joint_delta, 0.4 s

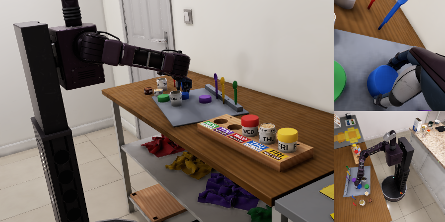R joints 70 14 -93 84 -137 54 -129, 539 87 27, 0 0 -100, 85 53 0, 52, tips 13 6 105, 20 71 105, 5 72 105, -8 34 51, -18 34 46. Torso joints 699. Base. Camera -275 -1372 549, 42 84 -34, 88 -47 -9

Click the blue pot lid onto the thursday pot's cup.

R555543521576551550498485t501519498i499490499m500490498r500500497l500501497 B500500500
